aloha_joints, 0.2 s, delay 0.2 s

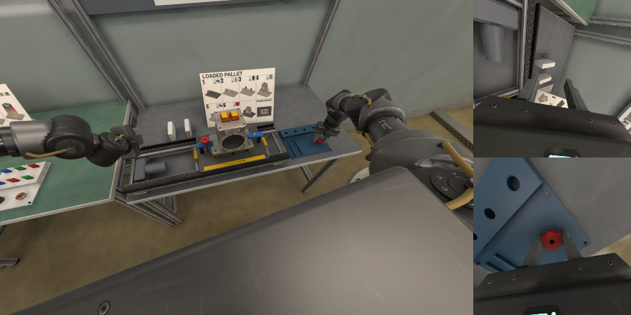R joints 68 46 -125 29 -46 32 -55, 495 -664 26, 0 0 -100, -55 -83 0, 39. L joints 97 35 -121 113 -37 -50 56, 630 210 252, 76 -8 -64, 64 -7 77, 50. Torso joints 837. Base. Camera 116 -24 739, 51 -18 -84, -34 -94 0
[1.692, 0.605, -2.120, 1.968, -0.651, -0.876, 0.986, 0.45, 1.191, 0.803, -2.184, 0.512, -0.797, 0.555, -0.953, 0.35, 0.837, 0.000, 0.000, 0.000]

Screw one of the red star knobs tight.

[1.704, 0.514, -2.076, 1.925, -0.833, -0.784, 1.177, 0.45, 1.282, 0.858, -2.170, 0.628, -0.878, 0.493, -0.978, 0.00, 0.838, 0.000, 0.000, 0.000]
